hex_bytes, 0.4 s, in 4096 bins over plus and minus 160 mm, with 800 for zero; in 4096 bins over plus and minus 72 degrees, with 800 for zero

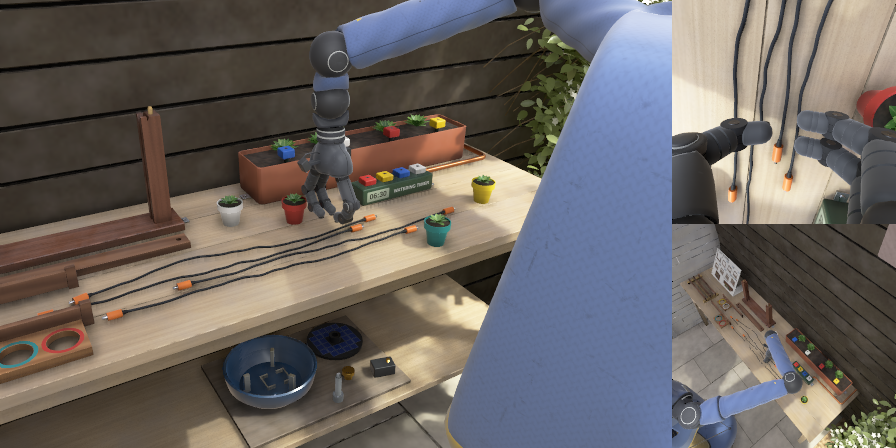R 4 637 1228, 3 100 -6, -61 6 79, 23, tips 0 -24 158, 15 22 160, -15 22 161. Base. Camera 687, 1 47 88, 100 -2 0

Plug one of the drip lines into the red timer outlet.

36D85F62B7AC807831D8F800800800800800800800800800800800800
